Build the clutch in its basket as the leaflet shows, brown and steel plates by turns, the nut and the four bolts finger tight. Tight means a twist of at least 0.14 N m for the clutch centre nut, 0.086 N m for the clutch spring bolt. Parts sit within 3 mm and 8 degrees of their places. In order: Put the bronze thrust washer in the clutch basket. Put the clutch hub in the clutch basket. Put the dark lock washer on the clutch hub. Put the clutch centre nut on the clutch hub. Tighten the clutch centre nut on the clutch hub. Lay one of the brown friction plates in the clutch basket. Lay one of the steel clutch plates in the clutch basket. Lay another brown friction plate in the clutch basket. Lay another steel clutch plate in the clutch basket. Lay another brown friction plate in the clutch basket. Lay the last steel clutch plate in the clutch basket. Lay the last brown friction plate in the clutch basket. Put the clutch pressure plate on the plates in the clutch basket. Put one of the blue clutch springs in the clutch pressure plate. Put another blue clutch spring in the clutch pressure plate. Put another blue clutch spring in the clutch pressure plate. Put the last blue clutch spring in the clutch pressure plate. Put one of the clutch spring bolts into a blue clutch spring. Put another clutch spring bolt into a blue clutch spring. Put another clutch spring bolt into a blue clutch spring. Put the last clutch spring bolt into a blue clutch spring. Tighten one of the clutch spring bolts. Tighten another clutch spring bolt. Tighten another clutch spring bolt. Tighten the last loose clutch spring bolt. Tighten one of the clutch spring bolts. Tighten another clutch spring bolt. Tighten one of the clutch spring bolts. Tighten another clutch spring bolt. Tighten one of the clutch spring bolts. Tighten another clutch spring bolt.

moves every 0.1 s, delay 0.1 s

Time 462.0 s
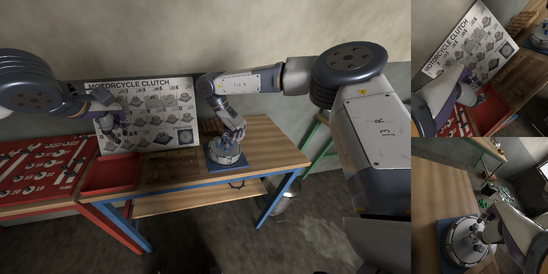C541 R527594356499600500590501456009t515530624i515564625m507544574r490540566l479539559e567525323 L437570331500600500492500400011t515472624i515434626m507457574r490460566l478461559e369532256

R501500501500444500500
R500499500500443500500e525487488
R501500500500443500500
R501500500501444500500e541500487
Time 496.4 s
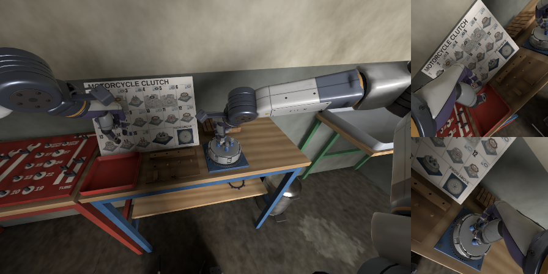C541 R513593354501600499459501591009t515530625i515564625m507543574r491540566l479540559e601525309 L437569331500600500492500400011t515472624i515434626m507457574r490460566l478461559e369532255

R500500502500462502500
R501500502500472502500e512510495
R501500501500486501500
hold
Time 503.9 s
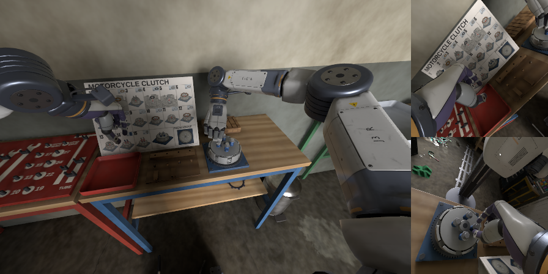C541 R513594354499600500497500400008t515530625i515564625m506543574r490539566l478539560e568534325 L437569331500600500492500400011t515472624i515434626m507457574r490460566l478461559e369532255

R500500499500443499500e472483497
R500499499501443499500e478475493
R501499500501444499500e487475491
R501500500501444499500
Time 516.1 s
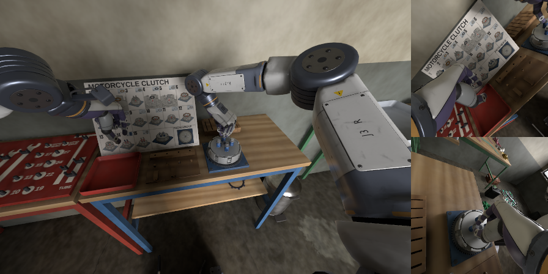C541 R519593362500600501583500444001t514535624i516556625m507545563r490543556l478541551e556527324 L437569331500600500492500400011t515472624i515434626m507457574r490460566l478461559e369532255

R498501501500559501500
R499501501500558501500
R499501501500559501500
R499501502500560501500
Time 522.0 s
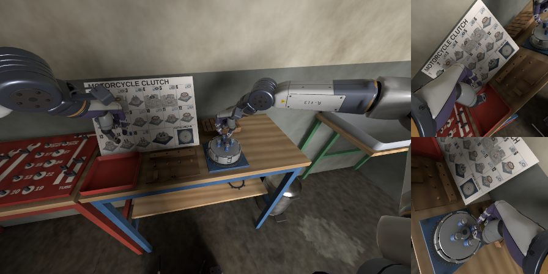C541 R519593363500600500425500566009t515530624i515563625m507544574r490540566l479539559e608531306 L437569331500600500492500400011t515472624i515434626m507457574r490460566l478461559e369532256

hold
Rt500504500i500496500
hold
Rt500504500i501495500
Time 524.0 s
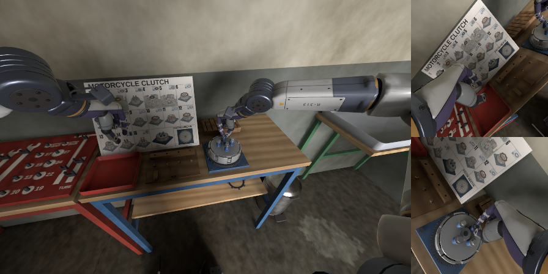C541 R519593362500600500443500582001t514535624i516557625m507544565r491541558l479540552e607529306 L437569331500600500492500400011t515472624i515434626m507457574r490460566l478461559e369532256

R501501500500548500500m500501498r499501499l500501499
R500501500500553500500
R500500500500556500500
R500500500500557500500r500502499l500501499
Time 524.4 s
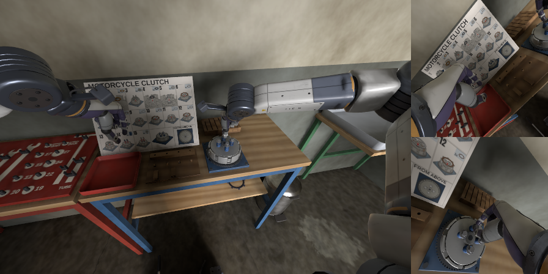C541 R519593362500600500510500600001t514535624i516557625m507545563r490541557l478541551e598527312 L437569331500600500492500400011t515472624i515434626m507457574r490460566l478461559e369532256

R500501499499557499500e447488518
R500501499499556499500
R500500499500557499500e452497513
R500501499500557500500e454494508
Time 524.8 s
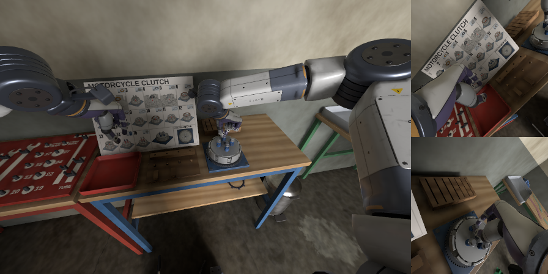C541 R519593362500600500585500552001t514535624i516556625m507545563r490543556l478542551e573523321 L437569331500600500492500400011t515472624i515434626m507457574r490460566l478461559e369532256

R499501499499557500500t504514496e458496505
R499500499499556500500
R499501500500556500500e476513507
R499501500500557500500
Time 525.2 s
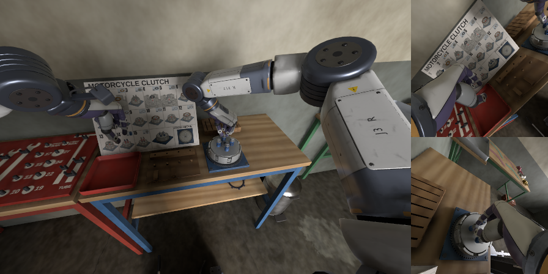C541 R519593362500600500596500473001t515535624i516557625m507545563r490543556l478542551e558525323 L437569331500600500492500400011t515472624i515434626m507457574r490460566l478461559e369532255

R499501500500556500500
R499501500500556501500
R500501501500556501500
R500501501500556501500e517508502
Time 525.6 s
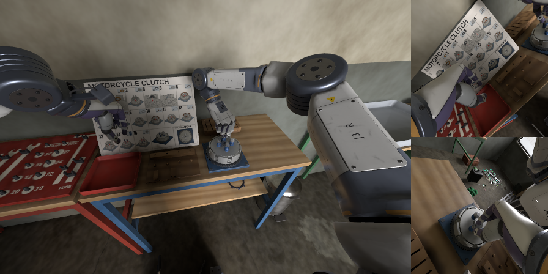C541 R519593362500600500554500416001t515535624i516557625m507546563r490543556l478542551e557530325 L437569331500600500492500400011t515472624i515434626m507457574r490460566l478461559e369532255

R500501501500556500500
R500501501501557500500
R500501501501557500500
R500501501500557501500e547492487
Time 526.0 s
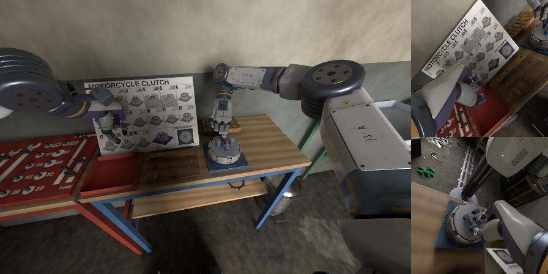C541 R519593362501600500466501406001t515535624i516557625m507546563r490543556l478542551e571532325 L437569331500600500492500400011t515472624i515434626m507457574r490460566l478461559e369532256

R500501501500557501500
R501501501501556501500
R501501500501551501500e548493477
R500501500500542501500
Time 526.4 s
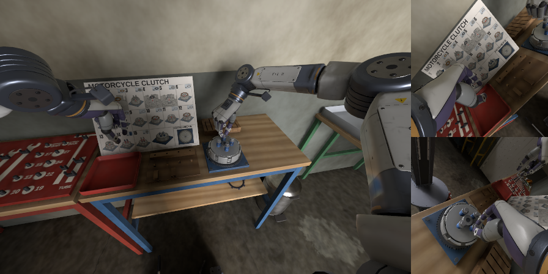C541 R519593363501600500413501451001t515535624i516557625m507546563r490543556l478542551e586528319 L437569331500600500492500400011t515472624i515434626m507457574r490460566l478461559e369532256

R500501500500527501500e523499487
R500500500501512500500
hold
hold
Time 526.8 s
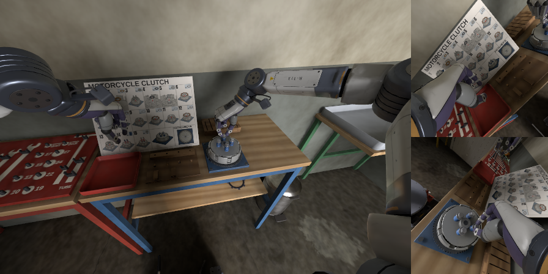C541 R519593362500600500402500482001t515535624i516557625m507546563r490543556l478542551e596527313 L437569331500600500492500400011t515472624i515434626m507457574r490460566l478461559e369532255

hold
Rt502510497i501491497
Rt501503499i501497499
Rt500499500i500501500
Rt500497500i500503500
Rt500496500i499504500
hold
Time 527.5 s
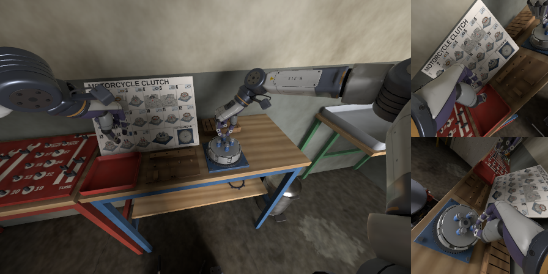C541 R519593362500600500402500482005t515532624i516560625m507545563r490543556l478542551e596527313 L437569331500600500492500400011t515472624i515434626m507457574r490460566l478461559e369532255

Ri499503500m500500502r500499501l500499501
Rm500501504r500499502l501497503
Ri500502500m500499505r500498506l500499504
Rm499498507r500499504l501499503
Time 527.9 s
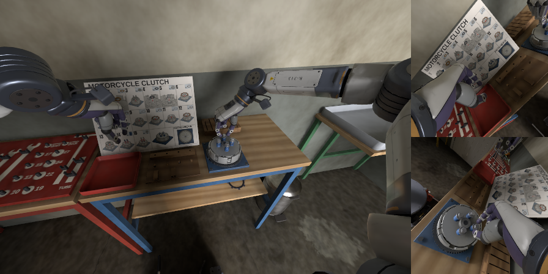C541 R519593362500600500402500482009t515530624i515563625m507546566r490542558l478540553e596527313 L437569331500600500492500400011t515472624i515434626m507457574r490460566l478461559e369532255

R500500500500498500500m499498506r500497504l501500506
R500500500500488500500m499501503r500499505
R500500500500474500500m500500502
R499501500500460500500m500500502l500500502
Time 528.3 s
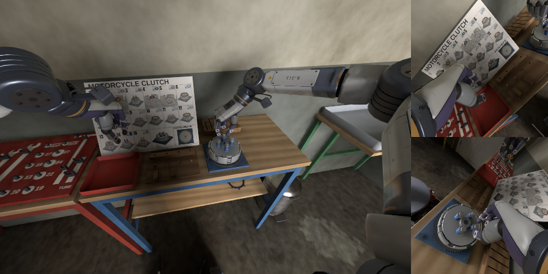C541 R519593362500600501407500464009t515530624i516564625m506544571r490540564l479539559e593529316 L437569331500600500492500400011t515472624i515434626m507457574r490460566l478461559e369532256

R499501500500450499500m500499503
R499501500499444499500r500500501
R500500499499443499500
R500500499500443499500
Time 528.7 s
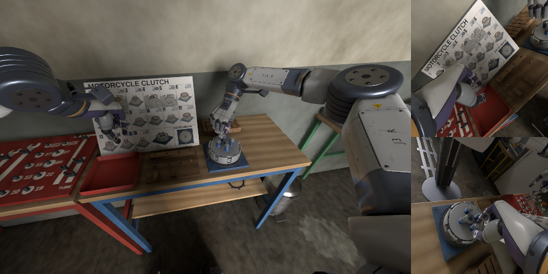C541 R519593362500600500458500409008t515530624i516564625m506543574r490540566l479539560e575535324 L437569331500600500492500400011t515472624i515434626m507457574r490460566l478461559e369532255

R500500499500444499500e455499508
R500501499500443499500
R500500500500443499500
R501500500500443499500e478486498
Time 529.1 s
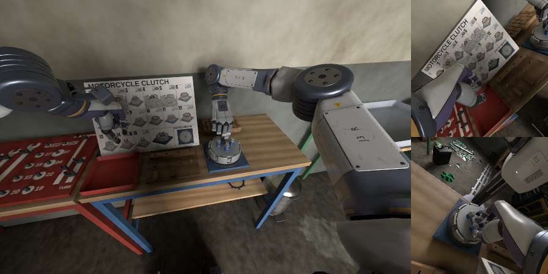C541 R519593362499600500527501404008t515530624i516564625m506543574r490540566l479539560e563535326 L437569331500600500492500400011t515472624i515434626m507457574r490460566l478461559e369532256

R501499500501443499500e483473493
R501499500501443499500
R501499499500444499500e503478492
R501500500500443499500
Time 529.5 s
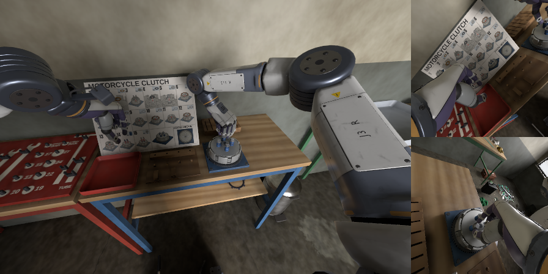C541 R519593362499600500589500455008t515530624i516564625m506543574r490540566l479539560e557527324 L437569331500600500492500400011t515472624i515434626m507457574r490460566l478461559e369532256

R501500501500444500500
R501500501500444500500
R500500500500443500500
R500500500500444500500
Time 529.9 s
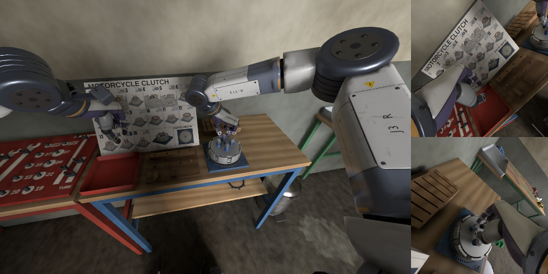C541 R519593362500600500594500535008t515530624i516564625m506543574r490540566l479539560e565520321 L437569331500600500492500400011t515472624i515434626m507457574r490460566l478461559e369532255

R500499500500444500500
R501500501500444500500
R501500501500444501500
R500500500500445501500e551512481
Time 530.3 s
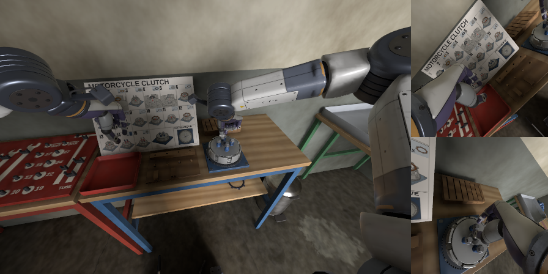C541 R519593362501600499538500593008t515530624i516564625m506543574r490540566l479539560e582519316 L437569331500600500492500400011t515472624i515434626m507457574r490460566l478461559e369532255

R500500500500445501500
R500500501500449501500
R501500501500454501500
R501500502500459501500e521514490
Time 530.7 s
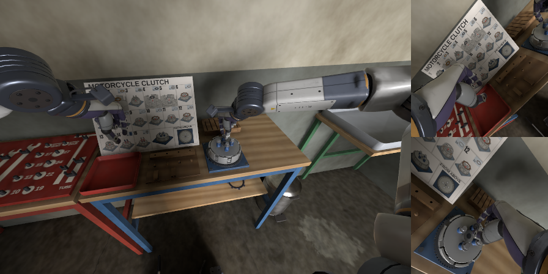C541 R519593362501600500463500593008t515530624i516564625m506543574r490540566l479539560e601525309 L437569331500600500492500400011t515472624i515434626m507457574r490460566l478461559e369532256

R500501502500464501500
R500500502500474501500
R500500501500487501500
hold
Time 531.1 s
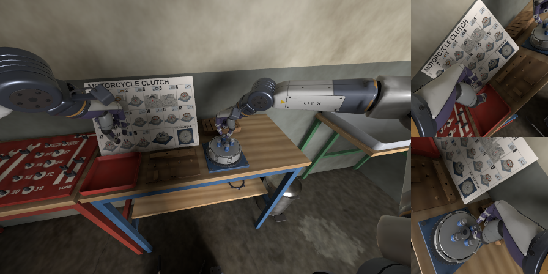C541 R519593363500600501426500567008t515530624i516564625m506543574r490540566l479539560e608530306 L437569331500600500492500400011t515472624i515434626m507457574r490460566l478461559e369532255

hold
Rt500505500i500496500
hold
Rt500505500i500496500
Rt500499500i500495500
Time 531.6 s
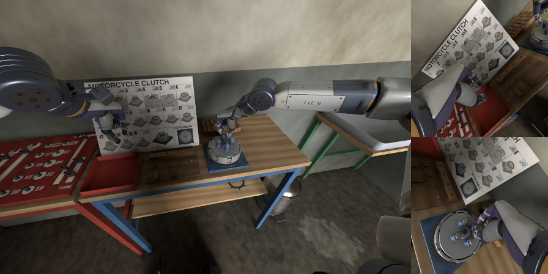C541 R519593362500600501425500566005t515533625i516561625m506543574r490540566l479539560e608531306 L437569331500600500492500400011t515472624i515434626m507457574r490460566l478461559e369532256

Rt500499500i500495500
hold
Rt500503499i500498499
Rt501509498i501493498m500500499r500500499l500500499
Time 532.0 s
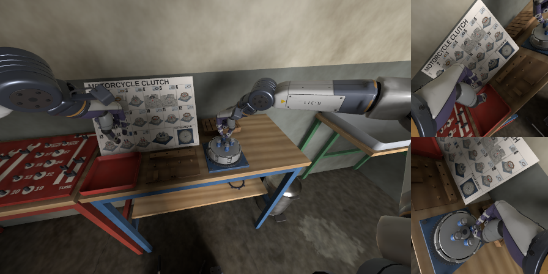C541 R519593363500600501425500566003t515532625i516557626m506543574r490540566l479539560e608531306 L437569331500600500492500400011t515472624i515434626m507457574r490460566l478461559e369532255

Rt501514496i502488496m500500497r500500497l500500497
Rt501516495i502486494l501500497
Rt501514495m500500497r500500497
Rt501515495i502486494m500500497r500500497l501501498
Ri502486495m500500497l500500498
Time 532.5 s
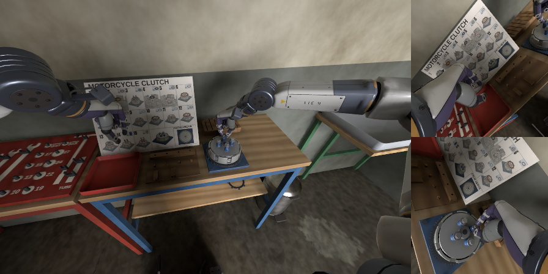C541 R519593363500600501425500566001t515534624i516556625m506544571r490540563l479539557e608531306 L437569331500600500492500400011t515472624i515434626m507457574r490460566l478461559e369532255

Rm500500497r500500497l500500498
Rm500500497r500500497l500500498
hold
R500500500500501500500m500500497r500501497l500501498
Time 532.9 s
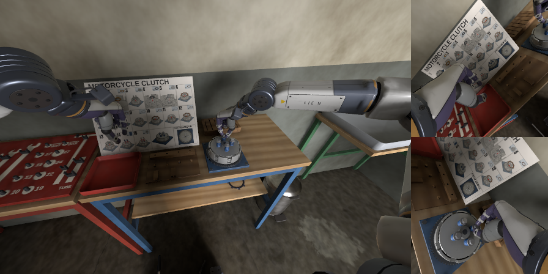C541 R519593363500600501425500566001t515534624i516556625m506544567r490540559l479540554e608531306 L437569331500600500492500400011t515472624i515434626m507457574r490460566l478461559e369532255

R501500500499511500500
R501500500499524500500m500500497l500501498
R501501500499535500500e491495505
R501501500499541499500m500501498r500501499l500501499e487503512
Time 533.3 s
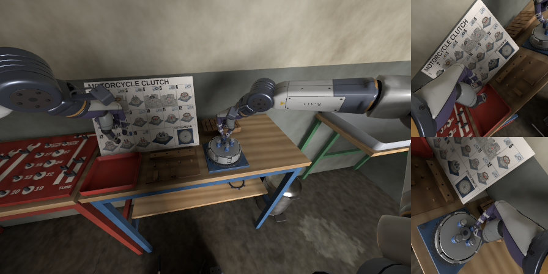C541 R519593362500600500442500581001t514535624i516556625m506544565r490541557l478541552e606529307 L437569331500600500492500400011t515472624i515434626m507457574r490460566l478461559e369532255

R501501500500547499500
R501501499500552499500
R501501499500556500500t503515495m500500499r499502499
R500501499500557500500
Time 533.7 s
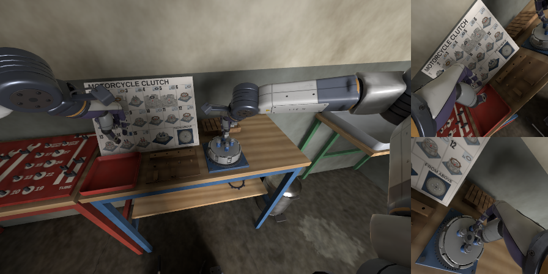C541 R519593362500600499508501600001t514535624i516556625m506545563r490541556l478542551e594527314 L437569331500600500492500400011t515472624i515434626m507457574r490460566l478461559e369532256

R500501499499557499500e447488518
R500501499499557499500e447489515
R500501499499557499500
R500501499499556499500e456499510
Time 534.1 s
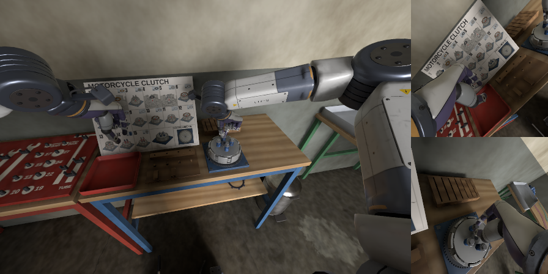C541 R519593362500600500579500562001t514534624i516556625m506545563r490543556l478542551e573523321 L437569331500600500492500400011t515472624i515434626m507457574r490460566l478461559e369532256

R499501499499557500500e459500507
R499501499500556500500e465502505
R499501500500556500500
R499501500500556500500
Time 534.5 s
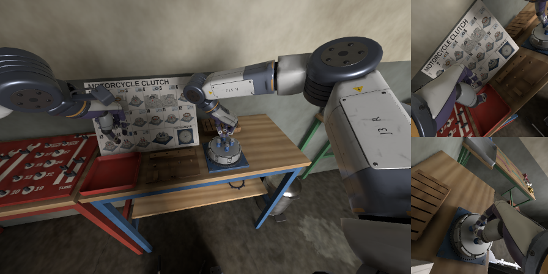C541 R519593362500600500600500495001t514534624i516556625m506545563r490543556l478542551e561523323 L437569331500600500492500400011t515472624i515434626m507457574r490460566l478461559e369532256

R499501500499556500500e490517506
R499501501500557500500
R499501501500556500500
R499501501500557500500
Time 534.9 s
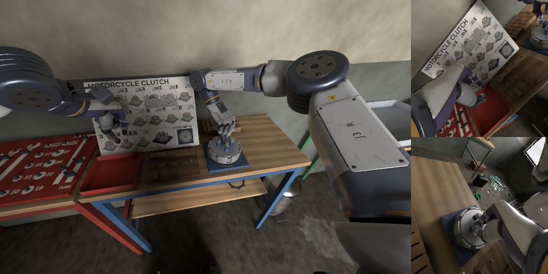C541 R519593362500600499564499424001t514535624i516556625m506545563r490543556l478542551e556530325 L437569331500600500492500400011t515472624i515434626m507457574r490460566l478461559e369532255

R500501501500556500500
R500501501500557500500e535500496
R500501501501557500500
R500501501501556500500
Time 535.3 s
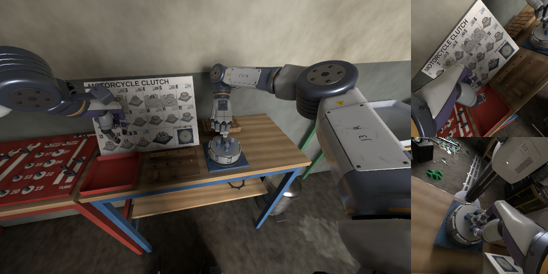C541 R519593362501600499488499401001t514535624i516556625m506545563r490543556l478542551e566533326 L437569331500600500492500400011t515472624i515434626m507457574r490460566l478461559e369532255

R501501502501557501500e551488482
R501501502501556501500e552490478
R501501501501552500500
R501501501500542500500e536494480
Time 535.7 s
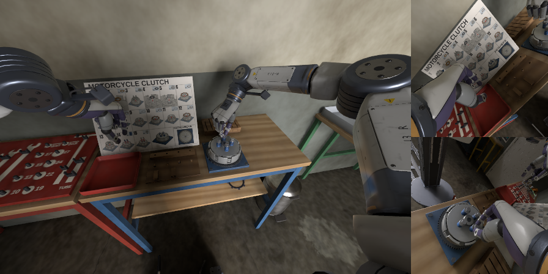C541 R518593362500600499419500441001t515535624i516556625m506545563r490543556l478542551e585529319 L437569331500600500492500400011t515472624i515434626m507457574r490460566l478461559e369532256

R501501501500529501500
R501501500501514501500t504515495i502487495
hold
hold
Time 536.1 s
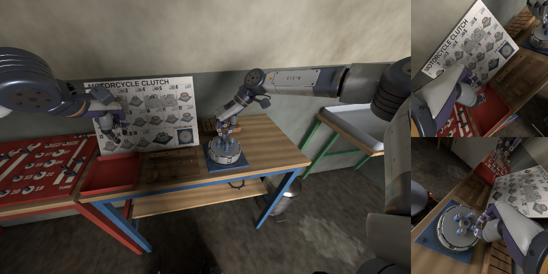C541 R519593362499600499402499482001t514535624i516556625m506545563r490543556l478542551e596527313 L437569331500600500492500400011t515472624i515434626m507457574r490460566l478461559e369532256

hold
Rt504512496i502489496
Rt501505499i500496499
Rt500499500i500501500
Rt500497500i500503500
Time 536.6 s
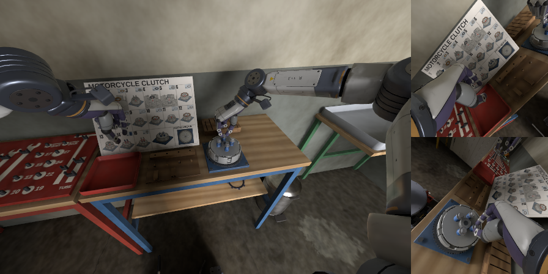C541 R519593362499600499402499482001t514534624i516557626m506545563r490543556l478542551e596527313 L437569331500600500492500400011t515472624i515434626m507457574r490460566l478461559e369532256

Rt500495500i499505500
R500500501
Rt500498500
hold
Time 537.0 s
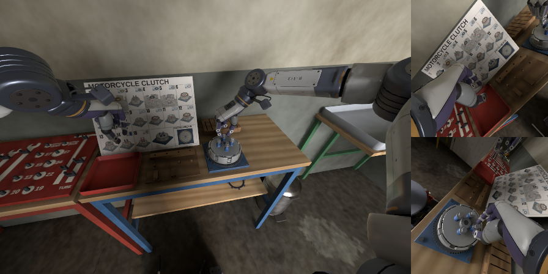C541 R519594362499600499402499482008t514530624i515562626m506545563r490543556l478542551e596527313 L437569331500600500492500400011t515472624i515434626m507457574r490460566l478461559e369532255

Ri500502500m500499504r500499504l501498502
Rt501500500l501498503
R500500500500499500500m500499508r500498507l501498506
R500500500500489500500
R500500500500476500500r500500504l500499503
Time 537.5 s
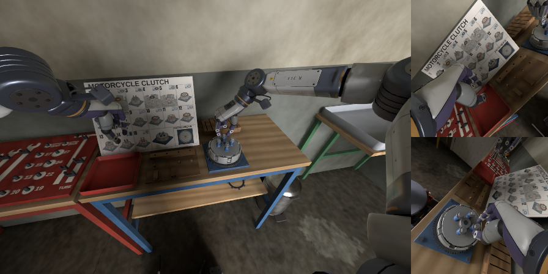C541 R519593362499600499402499481009t515530624i515564626m506544567r490541560l479540554e596527313 L437569331500600500492500400011t515472624i515434626m507457574r490460566l478461559e369532255

R499501500500461500500m500501503r500500502l500500502
R499501500500450500500m500500502r500500502l500500502
R499501499500445500500m500500502
R500500499500443500500m500500502r500500502
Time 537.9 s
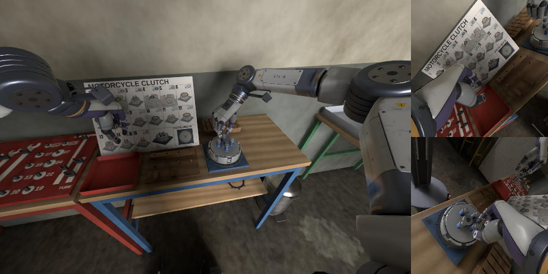C541 R519593362499600500430499428009t515530624i515564626m506544572r490541565l478539559e581534322 L437569331500600500492500400011t515472624i515434626m507457574r490460566l478461559e369532255

R500500499500443499500r500499501
R500500499500444499500
R500500499500443499500e461498505
R500500500500443499500e468490500
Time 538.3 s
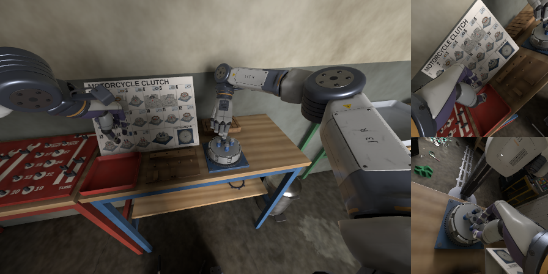C541 R519594362499600500495500400009t515530624i515564626m507544574r490540566l478539559e566536326 L437569331500600500492500400011t515472624i515434626m507457574r490460566l478461559e369532255

R500499500501443499500
R500500500501443500500e486478494
R501500500500444500500e492472491
R502499500500443499500
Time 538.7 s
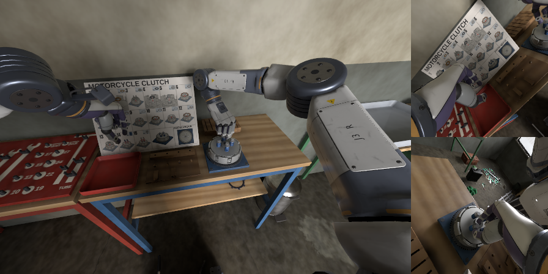C541 R519594362499600500577501436009t515530624i515564626m507544574r490540566l478539559e556527324 L437569331500600500492500400011t515472624i515434626m507457574r490460566l478461559e369532255

R501499500500444500500
R501500500501443500500
R501500500501444500500e525482489
R500500500500443500500
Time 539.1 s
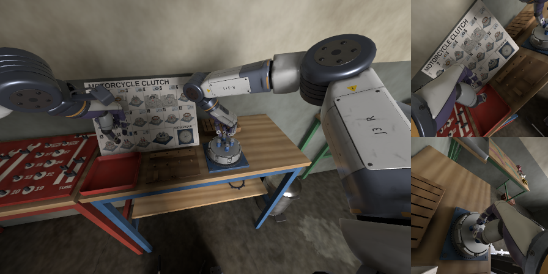C541 R519594362500600500599500513009t515530624i515564626m507544574r490540566l478539559e564520321 L437569331500600500492500400011t515472624i515434626m507457574r490460566l478461559e369532255

R500499500500444500500e540495490
R500500500500445501500
R501500501500445501500
R501500501500444501500
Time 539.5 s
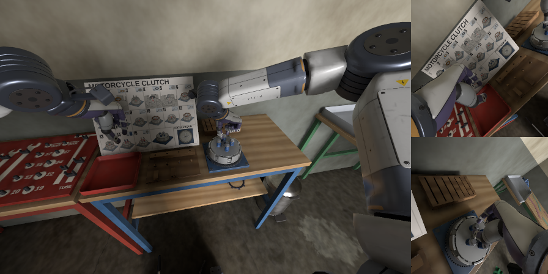C541 R519594362500600499566501575009t515530624i515564626m507544574r490540566l478539559e577518318 L437569331500600500492500400011t515472624i515434626m507457574r490460566l478461559e369532256

R500500501500444501500e551511481
R500500500500445501500
R500500501500449501500
R501500501500453501500
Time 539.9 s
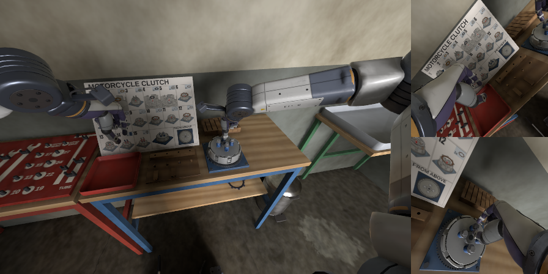C541 R519594362501600499491501600009t515530624i515564626m507544574r490540566l478539559e597523310 L437569331500600500492500400011t515472624i515434626m507457574r490460566l478461559e369532256

R501500502500458501500
R500501502500464502500
R500500502500472502500e508511497
R501500501500485501500
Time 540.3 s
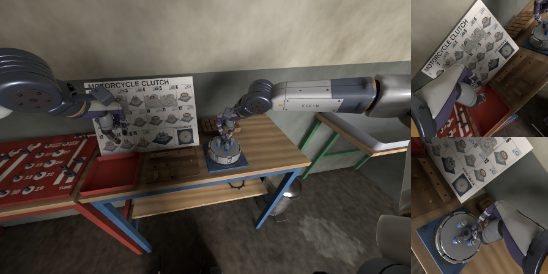C541 R519594362500600500434501575009t515530624i515564626m507544574r490540566l478539559e607530306 L437569331500600500492500400011t515472624i515434626m507457574r490460566l478461559e369532255

hold
hold
hold
Rt500504500i500494500
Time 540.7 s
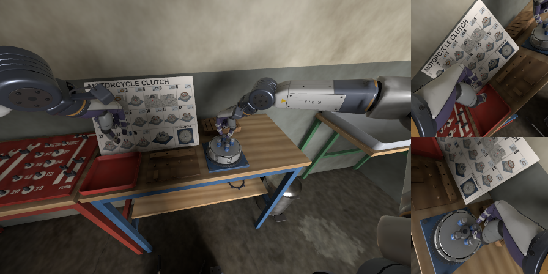C541 R519593363500600500425500566009t515530624i515564626m507544574r490540566l478539559e608531306 L437569331500600500492500400011t515472624i515434626m507457574r490460566l478461559e369532256

hold
Rt500504500i501494500
Rt500504500i501495500
Rt500501500i501496499
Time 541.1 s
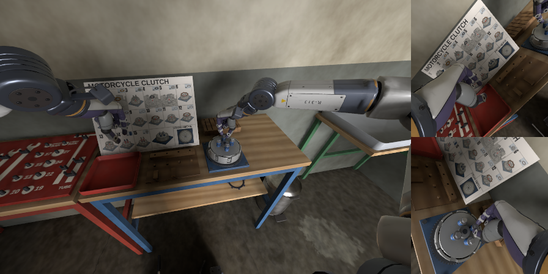C541 R519593363500600500425500566003t515533624i516559626m507544574r490540566l478539559e608531306 L437569331500600500492500400011t515472624i515434626m507457574r490460566l478461559e369532255

Rt500506498i501492497m500500499r500500499
Rt500507497i501491496m500500497r500500497l501500498
Rt501510497i502489496
Rt501511497i502488497m500500497r500500497l501500497
